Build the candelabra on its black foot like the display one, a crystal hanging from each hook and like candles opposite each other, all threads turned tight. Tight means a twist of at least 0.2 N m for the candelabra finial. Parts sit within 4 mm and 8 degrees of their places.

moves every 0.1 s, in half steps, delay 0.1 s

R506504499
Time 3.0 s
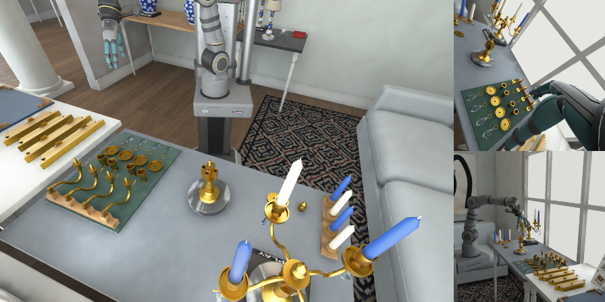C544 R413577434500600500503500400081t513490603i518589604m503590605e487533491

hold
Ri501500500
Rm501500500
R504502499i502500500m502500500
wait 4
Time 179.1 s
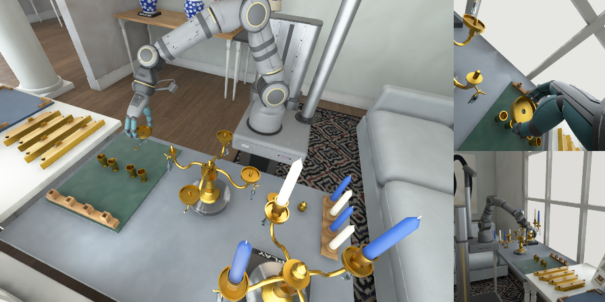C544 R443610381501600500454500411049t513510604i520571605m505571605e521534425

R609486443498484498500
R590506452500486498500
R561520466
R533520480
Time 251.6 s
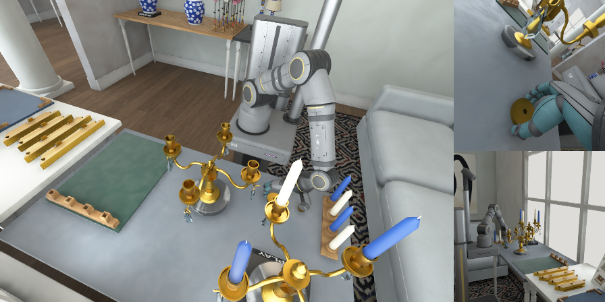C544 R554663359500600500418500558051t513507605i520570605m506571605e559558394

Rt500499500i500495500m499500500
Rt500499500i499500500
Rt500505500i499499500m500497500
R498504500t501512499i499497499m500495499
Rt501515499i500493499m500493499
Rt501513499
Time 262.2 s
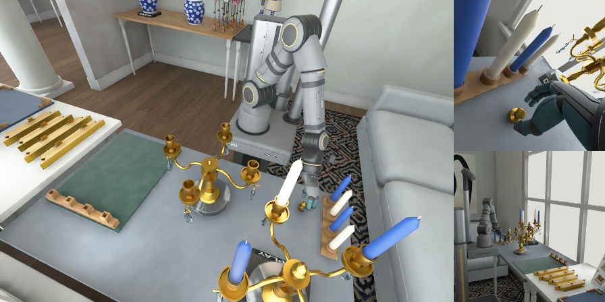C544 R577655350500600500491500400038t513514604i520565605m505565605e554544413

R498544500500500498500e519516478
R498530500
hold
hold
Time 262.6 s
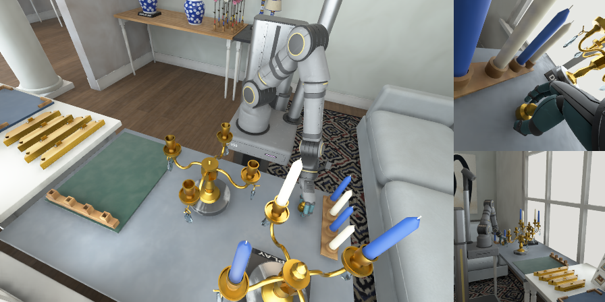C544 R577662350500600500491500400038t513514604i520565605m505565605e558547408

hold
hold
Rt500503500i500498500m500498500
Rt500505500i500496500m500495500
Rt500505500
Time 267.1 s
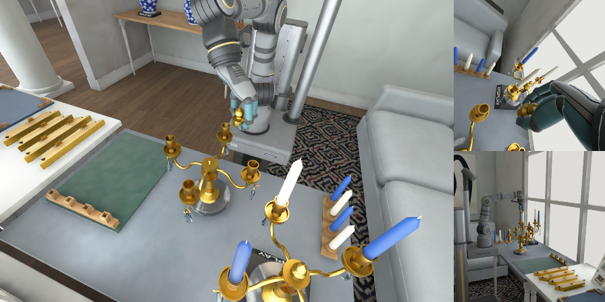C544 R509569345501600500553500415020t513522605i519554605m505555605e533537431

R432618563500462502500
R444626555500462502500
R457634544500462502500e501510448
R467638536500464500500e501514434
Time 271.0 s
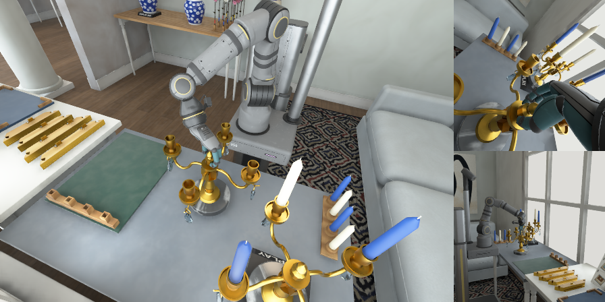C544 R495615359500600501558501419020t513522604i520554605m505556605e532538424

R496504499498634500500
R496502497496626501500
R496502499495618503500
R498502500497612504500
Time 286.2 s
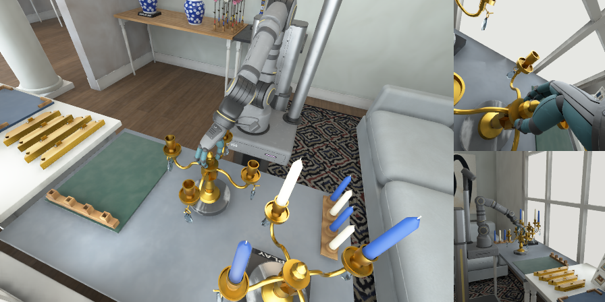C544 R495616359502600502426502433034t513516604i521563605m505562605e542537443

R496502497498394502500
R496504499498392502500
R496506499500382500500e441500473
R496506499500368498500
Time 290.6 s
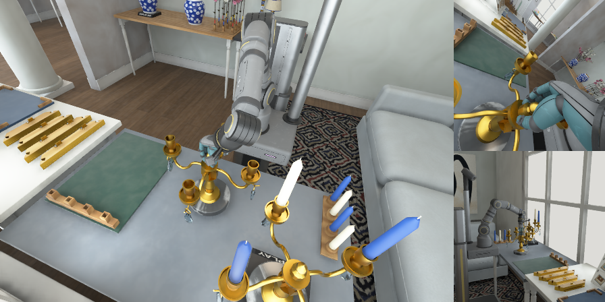C544 R494616359500600500441500581020t513523604i520555605m505557605e524543412

R502500502500496500500t499506499i500497499m500497499
R502500502500486500500t500501500i500500501m500499500
R502500502500448498500t500499500i500501500m500501500
R502502502500406498500t500499500i500502500m500502500
R502502502500372498500t499498500m500503500
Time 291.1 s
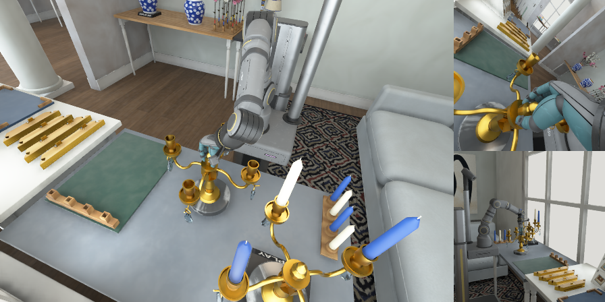C544 R494616359500600500431500573023t514521604i520557606m505558605e525543413

R500502502500356500500t499497500i500502500m500503500
R500502500500350500500t499496500i499504500
R500502500500350502500m500502500
R500502500500352500500
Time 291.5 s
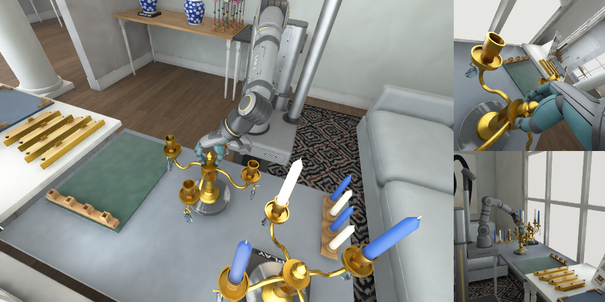C544 R495616359501600500401501515029t513519605i520559606m505561605e534538427

R500502500500358500500
R498502500498368500500i500501500
R496500497496380501500
R494500497496388501500
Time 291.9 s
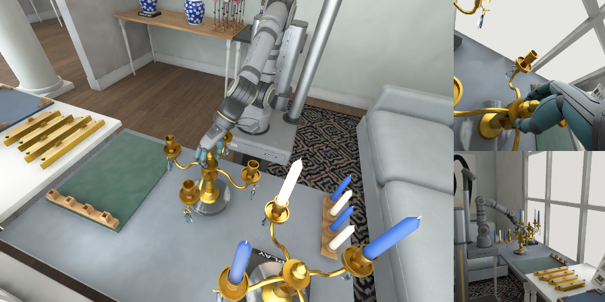C544 R495617359502600502424503435033t513517605i520562606m505562605e542537441

R494500497498392502500
R496502497498392502500
R496504499498390500500e433504501
R498506500500378498500
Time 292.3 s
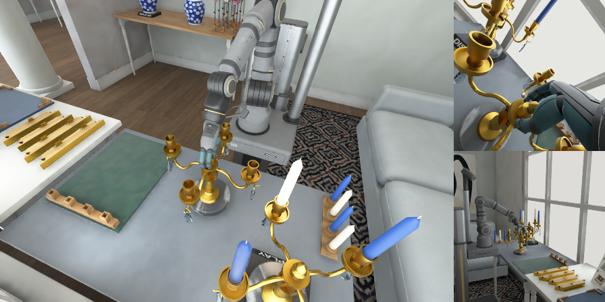C544 R495616359501600501472501404033t513517605i520562606m505562605e535537446

R498506500500366498500
R496502497498356500500
R497498495494352501500m501501500
R497498492492350501500i501500500
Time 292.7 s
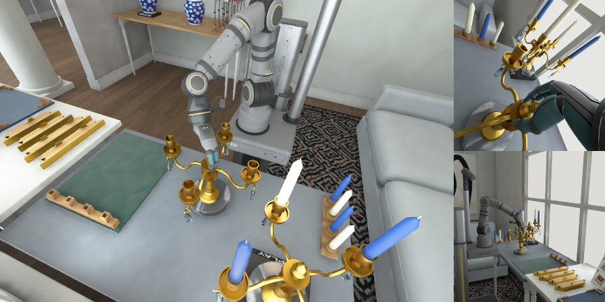C544 R495617360501600503541502409033t513517605i520563606m505562605e530537434

R497502493494358497500
R498508500499394496500
hold
hold
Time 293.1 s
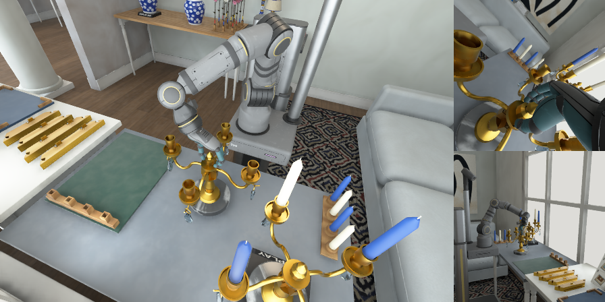C544 R495616359500600500591500458033t513517605i520562606m506563605e533544407

hold
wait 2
R498502500
Rt500503500i500496500m500497500
R498502500500502500500t500505500i500494500m500495500
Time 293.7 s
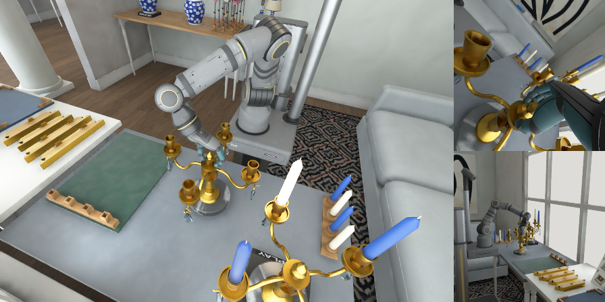C544 R495616359500600500593500463033t513517605i520562606m506563605e532546405

R498502500500506500500i500494500
R500502500500510500500t499504500i500494500m500495500
R500502500500518500500t499500500i500494500m500495500
R500502500500552500500i499498500m500498500
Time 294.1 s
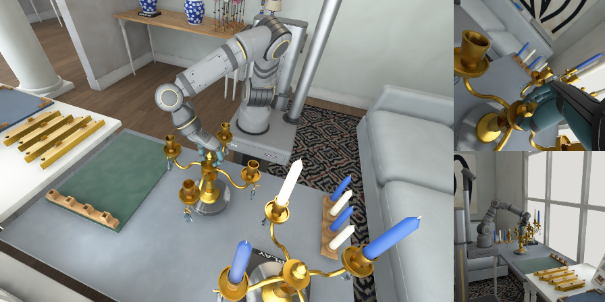C544 R495616359500600500592500460023t513521605i521556606m506557605e532546405

R498502500500592500500t501506499i499497499m499499499
R498502500500622500500t502512497i499496498m499497498
R498506502502636500500t502515496i499493498m499495498
R500508502502640498500
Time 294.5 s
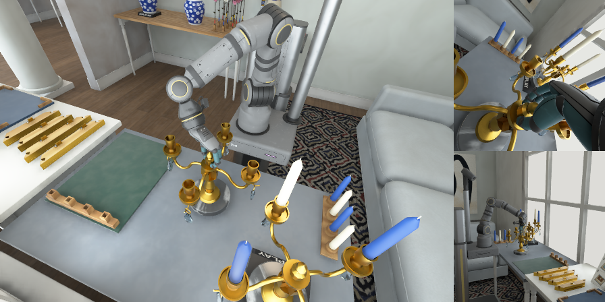C544 R495616359499600501564501423021t513522604i521555606m505556605e534541415

R498506500500644500500i498491498m500494498
R498502498496636501500m500492498
R497500495495626505500t504511498
R497500495495614503500
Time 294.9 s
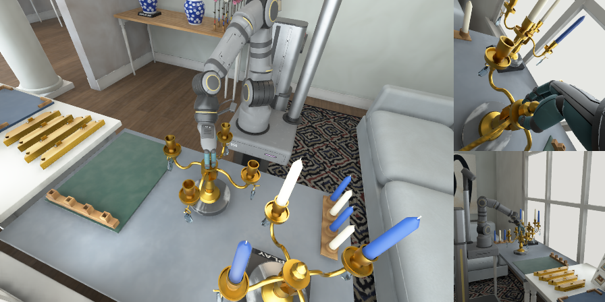C544 R495617359501600502493502400020t511524604i521555606m505557605e529538444

R496502497498608502500
R498502498500606502500
R498504500500610500500t503511497m501494498
R498504500500622500500t502509497i498492497m501495498
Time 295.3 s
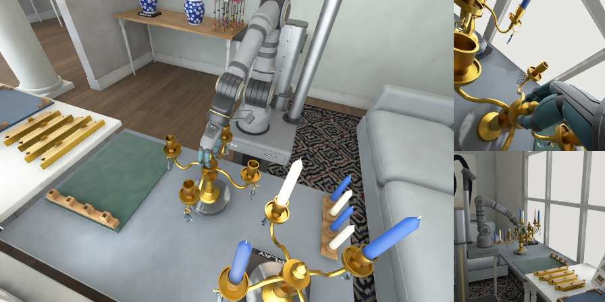C544 R495616359501600501440501420020t512523604i520555606m505556605e539537445

R498504500500634502500t502511497i498491497m500494498
R498502500500644502500t502512497i498490497m500493497
R498502500501648504500
R498502500500650502500
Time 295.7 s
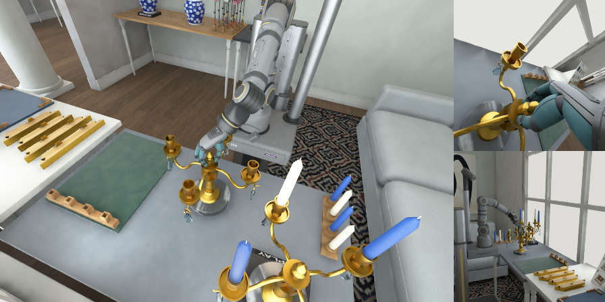C544 R495616359501600500402501478020t513523604i520555606m505556605e541537437

R498502500502652502500m500494498
R500502500502652502500
R500502502502640502500
R500502502502600502500
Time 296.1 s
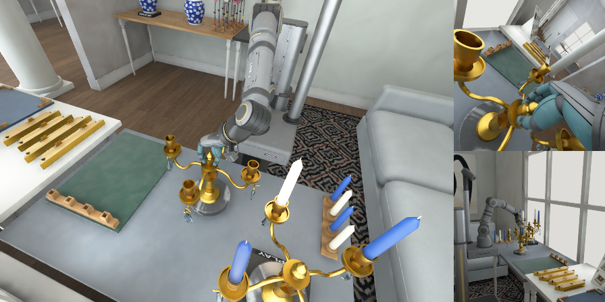C544 R495616359501600500417501556020t513523604i520555606m505556605e529540420

hold
hold
R500502502500506500500
hold
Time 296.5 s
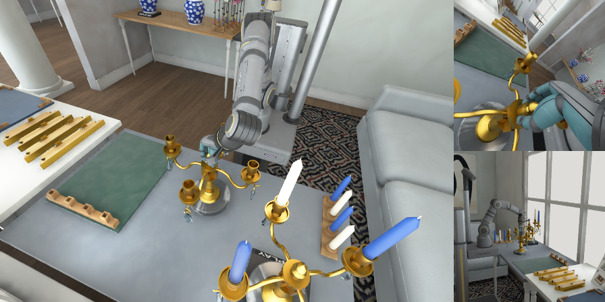C544 R495617359500600500440500580020t513523604i520555606m505556605e524543412

Ri498491497
R500502500500498500500t501506499i499496499m500497499
R500502500500494500500t500499500i500501500m500501500
R500502500500466500500
R500502500500422500500t500498500i500501500m500502500
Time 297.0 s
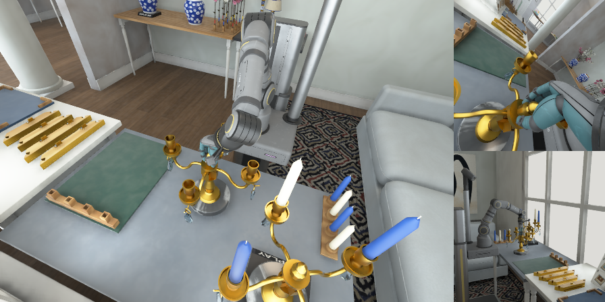C544 R495616359500600500440500580022t513522605i521556606m505557605e524543412

R500502500500384500500t500498500i500502500m500502500
R500502502500360500500t500497500i500503500m500503500
R500502502500352500500t500495500i500506500m500504500
R500502502500350500500t500497500m500503500
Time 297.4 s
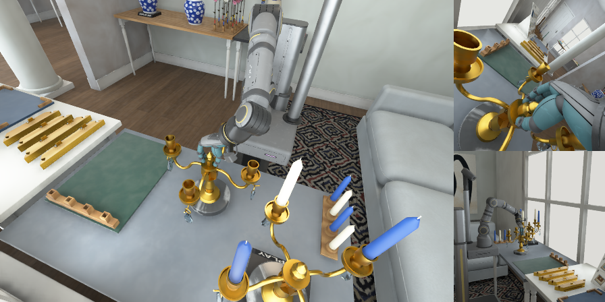C544 R495617359501600500409501542027t513519605i521558606m505559605e530539421

R500502500500352500500i499503499
R500502500500356500500
R498502498498364500500
R498500498498374502500
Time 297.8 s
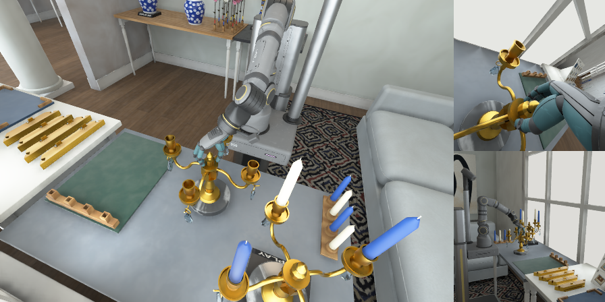C544 R495617359501600501404501473033t513517605i520563605m505562605e541537437

R497500495496386501500i500499500
R494500497498392502500
R496502497498392502500
R496502499498392500500
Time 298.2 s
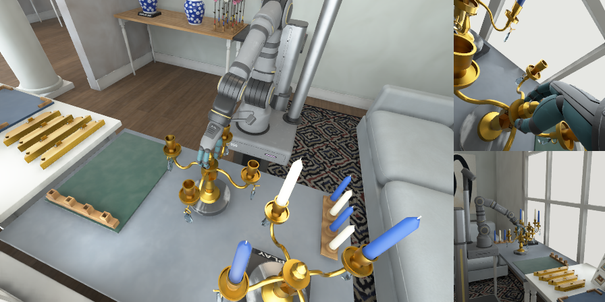C544 R495616359501600501447501415033t513517605i520562605m505562605e539537445

R496506499500382500500e438502479
R496506499500370498500
R496504497498358500500
R497500495496354499500e540518302
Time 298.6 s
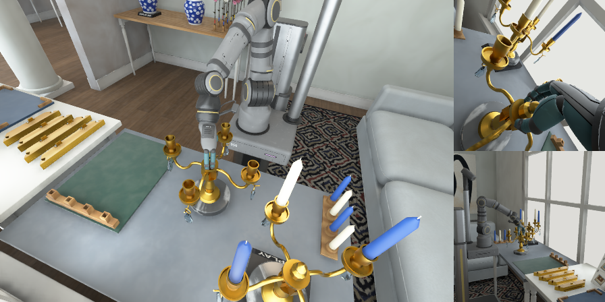C544 R495617360501600502506502400033t513516605i520562605m505562605e529537443

R497498493494352501500
R497500493494352499500
R498506498499378496500
R498508502501420496500
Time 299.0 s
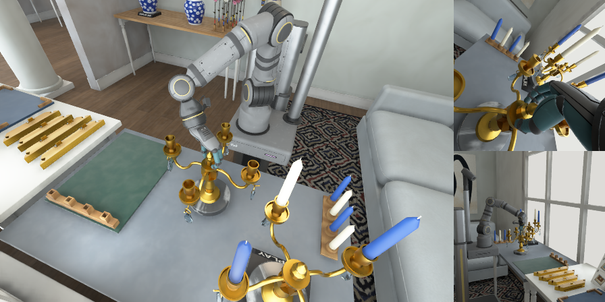C544 R495616359498600500575501434033t513516605i520562605m505562605e534541414

hold
R500504502500488498500
hold
R498504500
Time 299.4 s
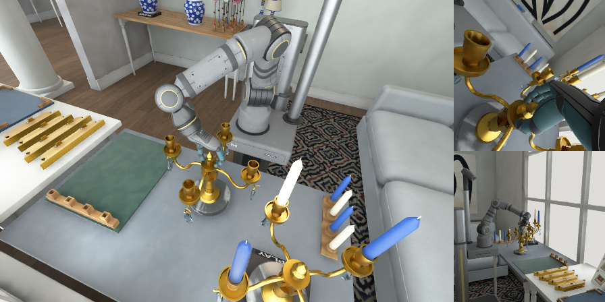C544 R495616359500600500593500463033t513516605i520562605m505562605e531546405

hold
hold
R500502500500504500500t500504500i500498500m500497500
R500502500500506500500t500505500i500496500m500495500
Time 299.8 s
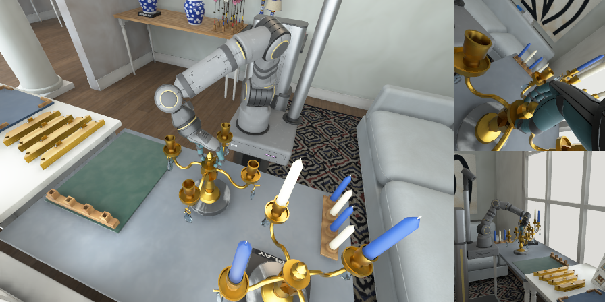C544 R495616359501600500593500463033t513516605i520562605m505562605e531546405

R500502500500510500500t500505500
R498502500500518500500t500505500i500496500m500495500e508492511
R498502500500552500500t500499500i500496500m500495500
R500502500500592502500i500496500m500495500
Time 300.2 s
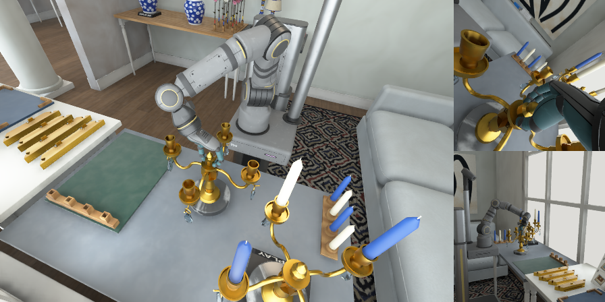C544 R495616359501600500591500459024t513520605i520558605m505557605e532545406

R500502502500620502500t500503499i500501500m500499499
R499504504502632500500t501511498i500499500m500498499
R497508504502636498500t501515497i500497499m500496498
R498508500500640498500t502514497i499494499m500492497
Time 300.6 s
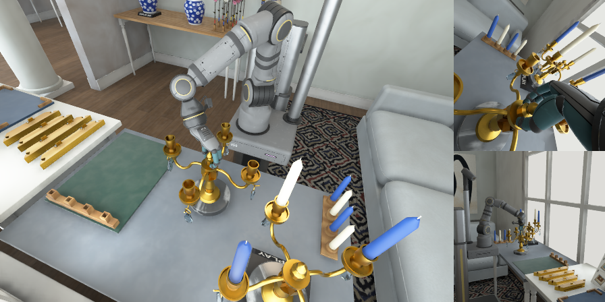C544 R495616359499600501557501418023t512521604i520557605m505557606e534538422

R499504496496636501500t503511497i499494498m500490496
R497502495495626503500m500491497
R497500495495616503500
R496502497498610502500m499490497
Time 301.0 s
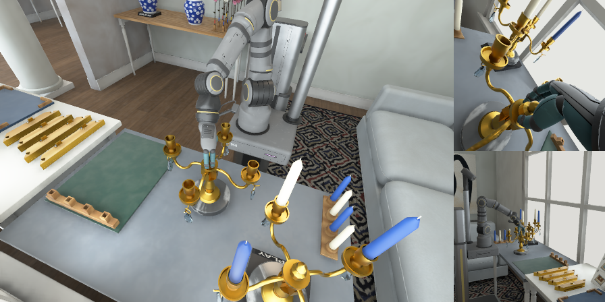C544 R495617359501600502487502401021t512524604i520557605m506558605e530538446

R498502498500608502500
R498504498500610500500
R498504498500620502500t500509498i499495499m500492498
R498504498500632502500t500511497i499494498m500491497
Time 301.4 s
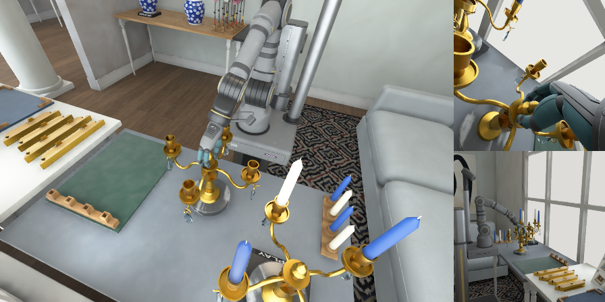C544 R495617359501600501435502424020t514524604i520557605m505557605e540537444

R496502499499642504500
R496502499499648504500
R498502500499650504500i499494499m500492497
R498502500500650502500
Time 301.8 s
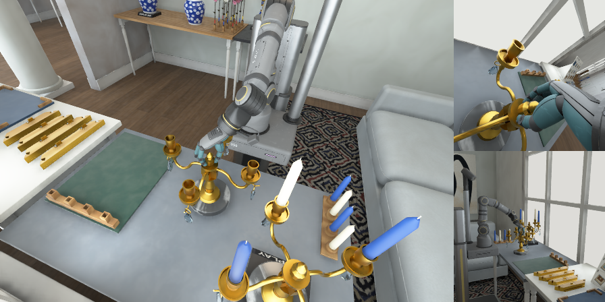C544 R495617359501600501401501486020t514523604i520556605m505556605e538537433

R498502500500650502500
R500502502502642502500
R500502502502606502500
hold
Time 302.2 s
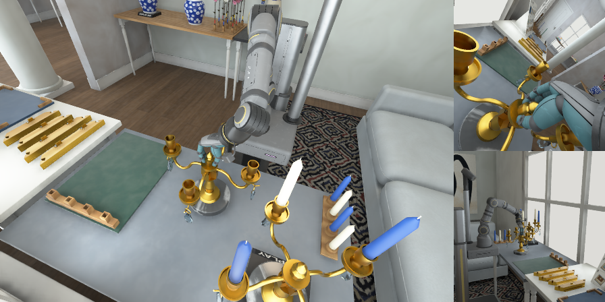C544 R495617359501600500422501562020t513523604i520556605m505556605e527541416

R500502502t500510498i499496499m500493498
Rt500508498i499497499m500495498
Rt500509498i499496499m500494498
Rt500511497m500493497
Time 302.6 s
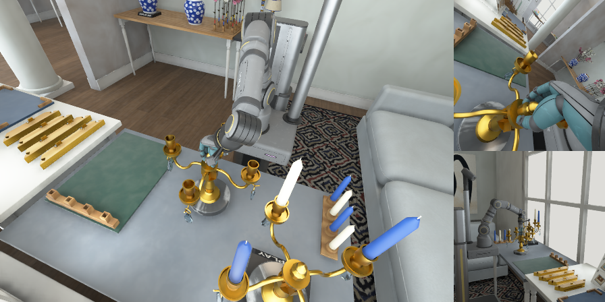C544 R495617359500600500441500581021t513523604i520556605m505556605e524543412

Rt500506499i499498500m500497499
R500502502500496500500t500499500i501500500m500500501
R500502502500470500500i500501500m500501500
R500502502500426500500t500498500i500502500m500502500
R500502500500386500500t500498500i500502500m500502499
R498502500500362500500t500497500i500503500m500503500
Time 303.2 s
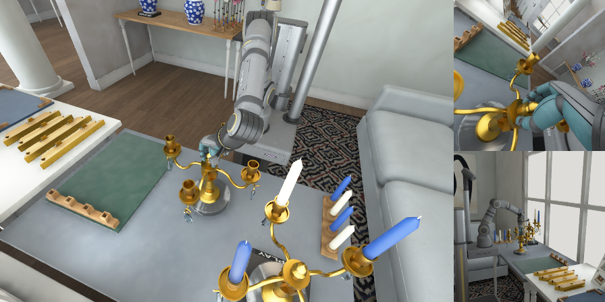C544 R495617359500600500431500573024t514521605i521558605m505558606e526542414

R500502500500352500500t500496500i500503500m500504500
R500502500500350500500t499497500i499503500
R500502502500352500500
R500502500500356500500
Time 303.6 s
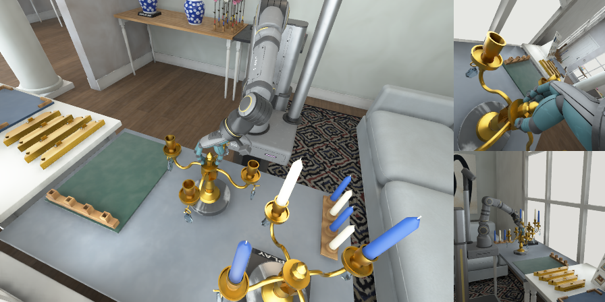C544 R495617359501600500400501505031t513517605i520561605m505561605e536537429

R498502500498362500500
R498502498498374500500m501501500
R497502495496384501500
R497502495498392502500i500501500
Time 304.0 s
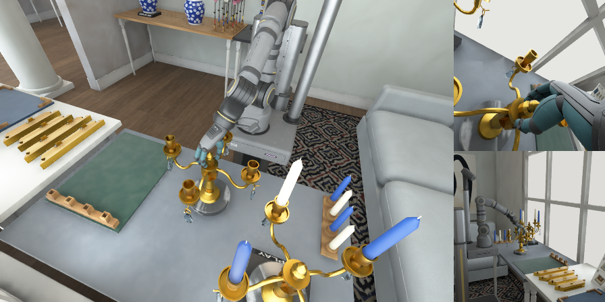C544 R495617360502600501424502435033t513517605i520562605m505562605e542537442

R496502497498392502500
R496502499498392502500
R496504499500384500500e437504485
R496506499500370498500
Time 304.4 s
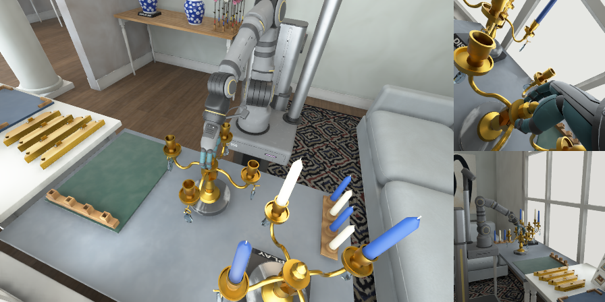C544 R495617359501600501465501406034t513516605i520563605m506563605e534537446

R496504499500360498500i500499500
R497500495496354499500e538516305
R499500494494352501500
R499502494494350499500
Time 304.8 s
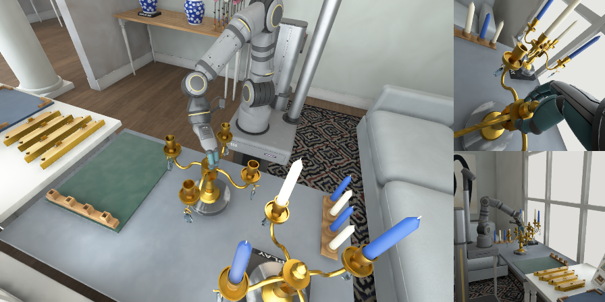C544 R495617360501600503541502409034t513516605i520563605m506562605e532537430

R498508498499374496500
R498508502501416496500
hold
R500504502500486498500
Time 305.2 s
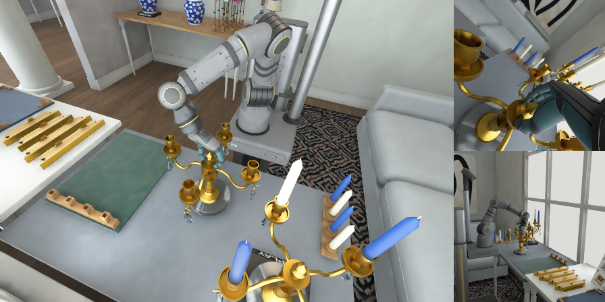C544 R495616359500600500590500457033t513516605i520562605m506563605e532545406

hold
R498504500
hold
Rt500503500i500498500m500497500
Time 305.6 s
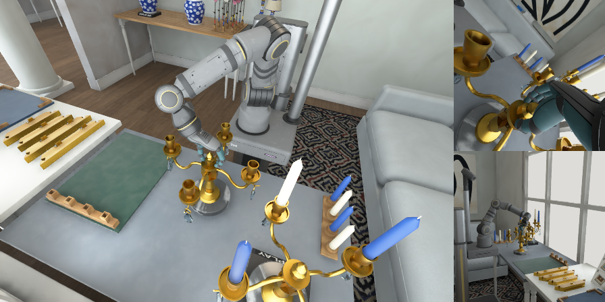C544 R495617359501600500593500463033t513516605i520562605m506563605e531546405

R498502500500504500500t500505500i500495500m500495500
R500502500500506500500t500505500m500495500
R500502500500510500500t500505500i500495500m500495500
R500502500500518500500t500499500i500495500m500495500
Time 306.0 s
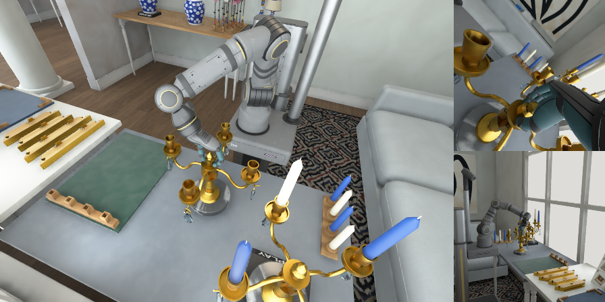C544 R495617359501600500592500461025t513520605i520558605m506558605e531546405

R500502500500552500500t500499500i500495500m500495500e516476541
R498502500500592502500t501505499i500499499m500499499
R498502502500622502500t501512498i500498499m499498499
R497504504502632500500t502517496i499496499m499496498
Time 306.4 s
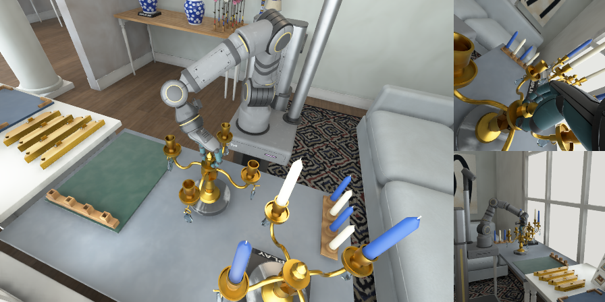C544 R495617359499600500577501436023t512520605i520555605m506556605e533543410

R499508504502636498500t502513497i499495499m499494498
R500506500500640498500t502512496i499494498m500492497
R499504496496636501500t503511497i499493498
R497502495495626503500
